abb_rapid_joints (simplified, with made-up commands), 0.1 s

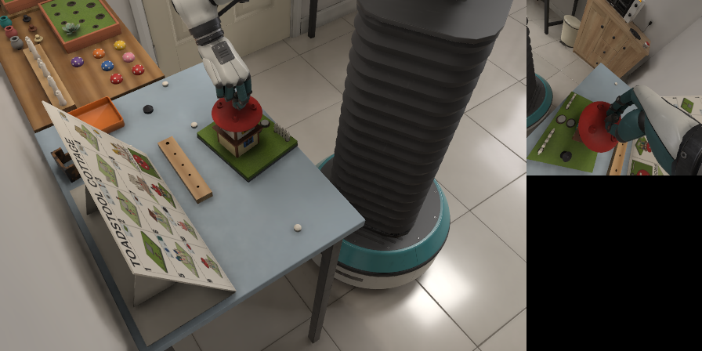R joints 10 46 115 76 -88 -39, 415 -299 965, 0 0 -100, 44 90 0, 10, tips 16 32 124, 24 57 126, 7 58 125, -10 43 56, -22 41 51. Torso joints 402. Base. Camera 1043 107 1684, -52 -29 -80, -46 89 -2
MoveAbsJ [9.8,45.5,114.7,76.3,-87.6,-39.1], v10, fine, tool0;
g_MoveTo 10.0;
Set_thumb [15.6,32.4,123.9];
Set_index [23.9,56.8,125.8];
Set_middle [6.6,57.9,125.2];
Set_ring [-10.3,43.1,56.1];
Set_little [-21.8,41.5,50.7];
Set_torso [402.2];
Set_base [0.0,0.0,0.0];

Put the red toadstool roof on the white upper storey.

MoveAbsJ [9.6,44.8,114.3,75.5,-87.8,-40.1], v40, fine, tool0;
g_MoveTo 0.0;
Set_thumb [18.2,54.9,116.1];
Set_index [21.2,44.6,120.9];
Set_middle [5.7,46.8,119.8];
Set_ring [-10.6,43.0,55.8];
Set_little [-21.3,41.4,50.6];
Set_base [0.0,0.1,0.0];
